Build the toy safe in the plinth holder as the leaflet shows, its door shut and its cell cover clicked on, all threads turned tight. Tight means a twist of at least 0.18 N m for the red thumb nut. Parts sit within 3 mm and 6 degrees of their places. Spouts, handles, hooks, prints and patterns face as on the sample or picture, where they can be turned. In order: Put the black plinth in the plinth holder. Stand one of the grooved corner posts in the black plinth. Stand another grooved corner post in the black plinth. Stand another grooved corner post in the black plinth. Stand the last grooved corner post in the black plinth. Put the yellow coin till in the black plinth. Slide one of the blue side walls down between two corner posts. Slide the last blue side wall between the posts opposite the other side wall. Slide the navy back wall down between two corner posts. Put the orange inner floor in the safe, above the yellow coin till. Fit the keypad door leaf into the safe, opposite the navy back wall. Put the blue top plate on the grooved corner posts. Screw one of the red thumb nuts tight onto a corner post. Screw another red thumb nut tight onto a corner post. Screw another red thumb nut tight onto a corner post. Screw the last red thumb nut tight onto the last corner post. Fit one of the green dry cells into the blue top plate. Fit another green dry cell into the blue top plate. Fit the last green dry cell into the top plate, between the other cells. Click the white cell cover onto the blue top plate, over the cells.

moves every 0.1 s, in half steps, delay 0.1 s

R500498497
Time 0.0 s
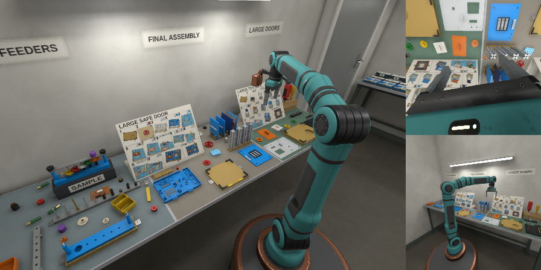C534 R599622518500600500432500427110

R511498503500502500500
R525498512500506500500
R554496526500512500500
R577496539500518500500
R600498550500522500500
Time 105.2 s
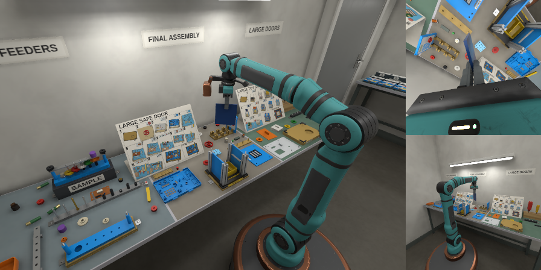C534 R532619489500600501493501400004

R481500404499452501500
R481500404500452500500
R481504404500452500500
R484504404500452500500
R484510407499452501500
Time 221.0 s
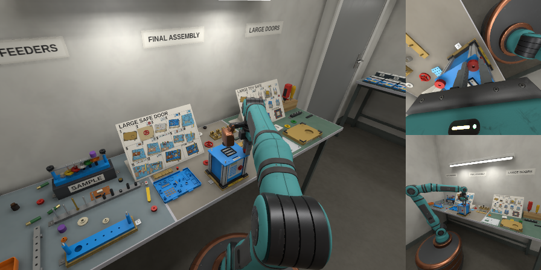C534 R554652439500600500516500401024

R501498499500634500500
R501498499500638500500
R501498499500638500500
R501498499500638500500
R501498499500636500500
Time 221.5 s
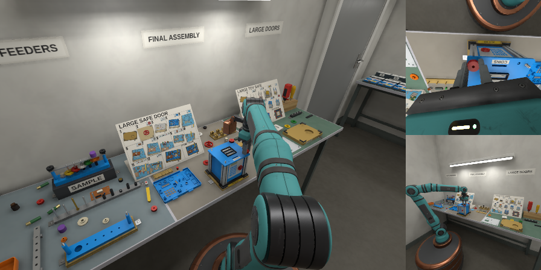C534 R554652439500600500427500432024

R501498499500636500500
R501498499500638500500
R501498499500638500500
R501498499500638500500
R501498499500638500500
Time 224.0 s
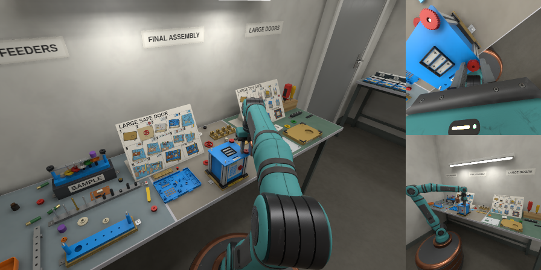C534 R554652439500600500599500512031

R500500497500492500500
R500500497500454500500
R501498499500412500500
R501498499500380500500
R501498499500368500500
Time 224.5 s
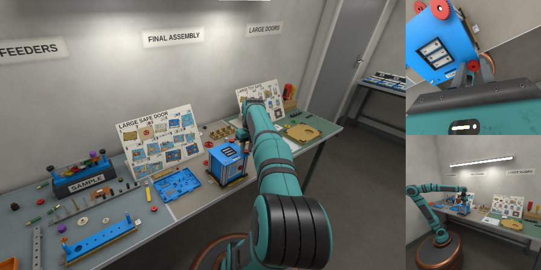C534 R554652439500600500591500542031

R501498499500364500500
R501498499500362500500
R501498499500362500500
R501498499500362500500
R501498499500362500500
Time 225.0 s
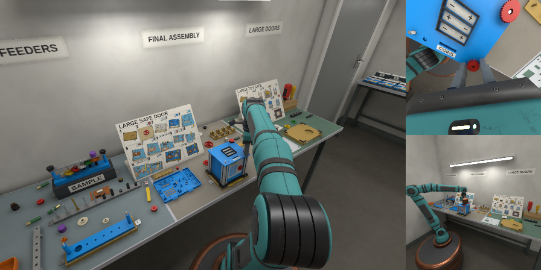C534 R554652439500600499503501600031

R501498499500364500500
R501498499501364501500
R501500499501364501500
R500500497501362501500
R500498497500362500500
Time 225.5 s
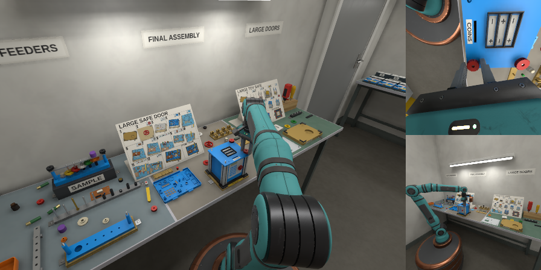C534 R554652439500600500422500563031

R501498499500362500500
R501498499500364500500
R501498499501364501500
R501498499501362501500
R501498499500362500500
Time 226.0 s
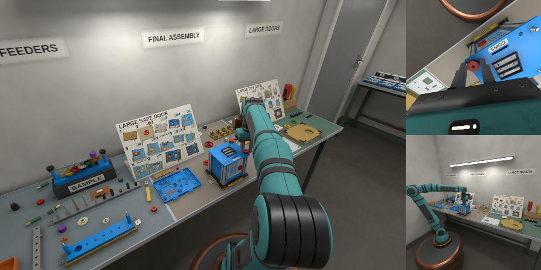C534 R554652439500600500409500458031

R501498499500362500500
R501498499500364500500
R501498499499364501500
R501498499499364501500
R501498499499370501500
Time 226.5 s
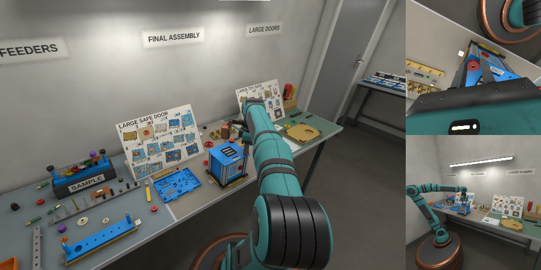C534 R554652439500600500488500401031

R501498499500408500500
R501500499500450500500
hold
R501498499500496500469
R501498499
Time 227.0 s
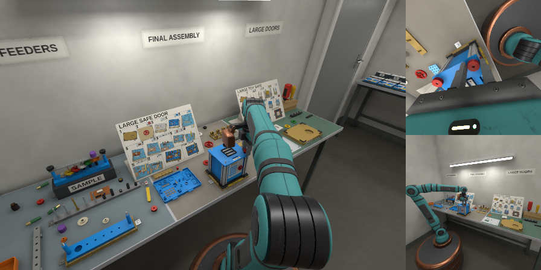C534 R554652439500600500530500404024

hold
hold
R501498499500508500500
R501498499500546500500
R501498499500590500500
R501498499500620500500
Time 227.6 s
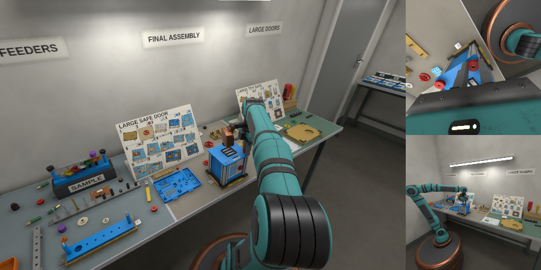C534 R554652439500600500507500400024

R501498499500632500500
R501498499500636500500
R501498499500638500500
R501498499500638500500
R501498499500636500500
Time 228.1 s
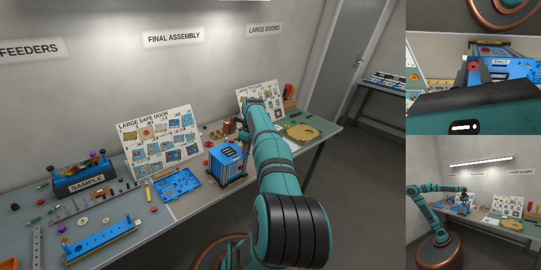C534 R554652439500600500427500432024

R501498499500636500500
R501498499500638500500
R501498499500638500500
R500498497500638500500
R500498497500636500500
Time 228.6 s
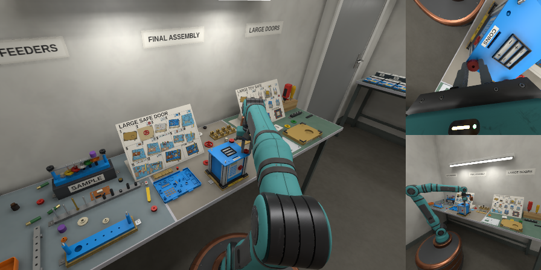C534 R554652439500600500404500527024

R500498497500636500500
R501498499500638500500
R501498499500638500500
R501498499500638500500
R501498499500636500500
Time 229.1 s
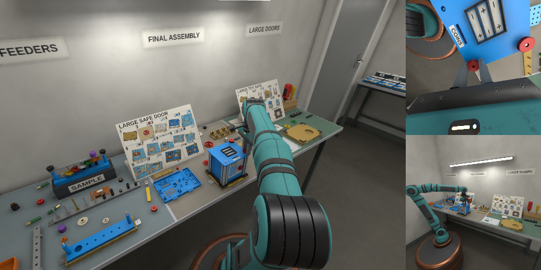C534 R554652439500600500482500598024

R501498499500636500500
R501498499500638500500
R501498499500638500500
R501498499500638500500
R501498499500638500500
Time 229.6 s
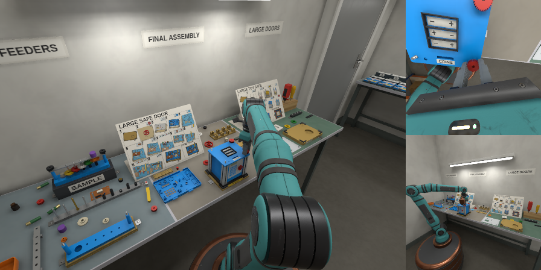C534 R554652439500600500567500574024

R501498499500630500500
R501498499500592500500
R501498499500548500500
hold
hold
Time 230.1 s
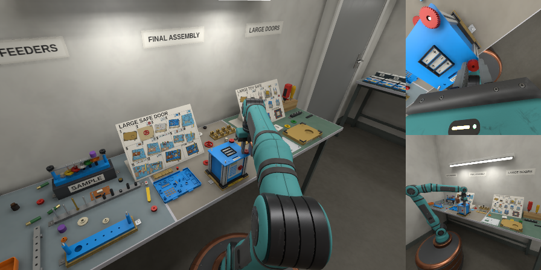C534 R554652439500600500599500512024

hold
hold
R501498499500500500510
R501498499500500500507
hold
hold
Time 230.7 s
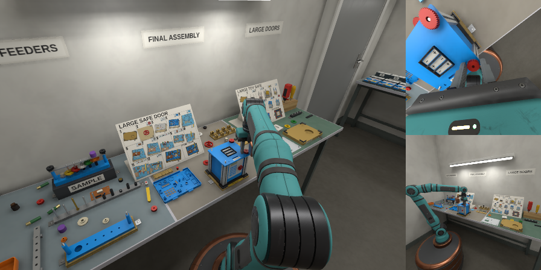C534 R554652439500600500599500512031

R501498499500476500500
R501498499500432500500
R501498499500390500500
R501498499500368500500
R501498499500362500500
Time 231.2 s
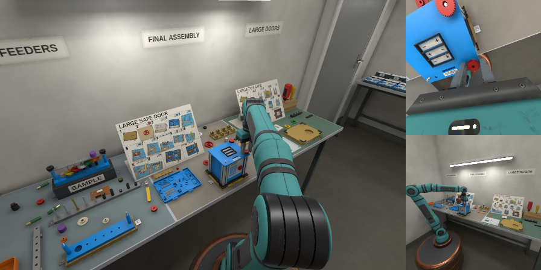C534 R554652439500600500586500551031

R501498499500360500500
R501498499500360500500
R501498499500360500500
R500498497500360500500
R500500497500360500500
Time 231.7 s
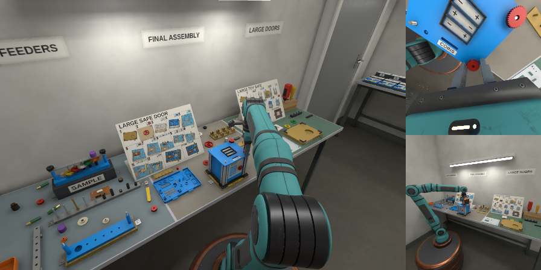C534 R554652439500600499489501599031

R501500499500360500500
R501498499501360501500
R501498499501360501500
R501498499501360501500
R501498499500360500500
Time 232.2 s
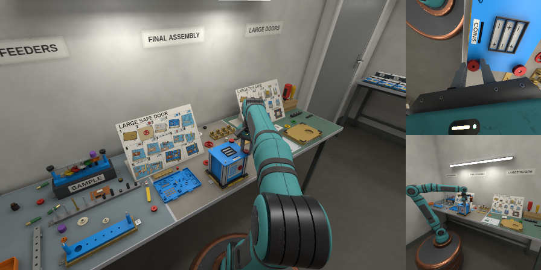C534 R554652439500600500414500550031

R501498499500360500500
R501498499500360500500
R501498499500360500500
R501498499500360500500
R501498499499360501500
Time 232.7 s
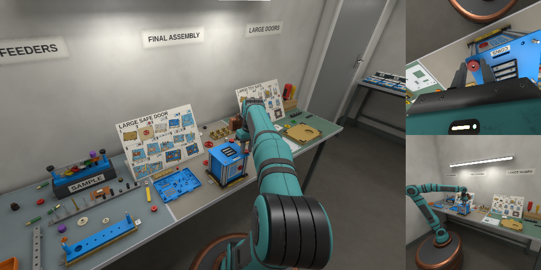C534 R554652439501600500413500451031

R501498499499360501500
R501498499499360501500
R501500499500360500500
R501500499500360500500
R501498499499360501500
